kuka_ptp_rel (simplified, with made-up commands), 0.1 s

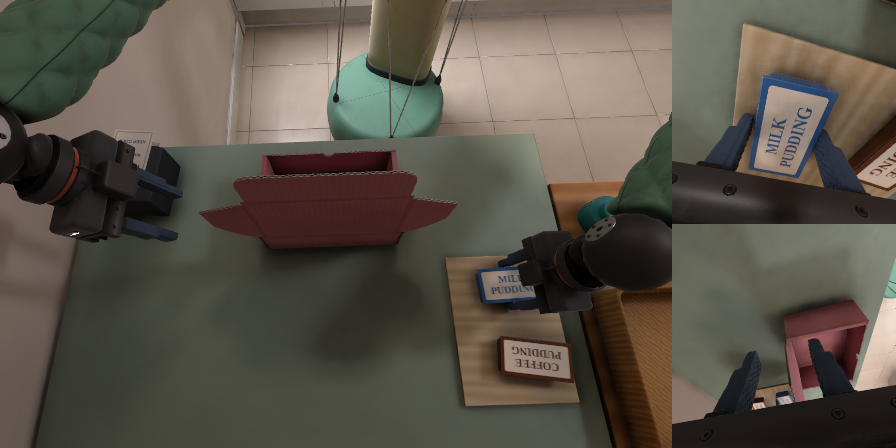R joints 54 0 -17 53 39 -108 -94, 983 -47 190, -18 36 -91, -90 -43 1, 50. L joints 35 45 -39 78 62 -80 -47, 841 459 27, 9 -17 -98, 89 46 0, 62. Torso joints 901. Base. Camera 1041 234 624, -29 -15 -95, -40 92 -2

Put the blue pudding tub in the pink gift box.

L: PTP_REL {A1 -0.01, A2 0.01, A3 0.02, A4 -0.02, A5 0.09, A6 -0.04, A7 -0.05}
L: GRIP(59.0)
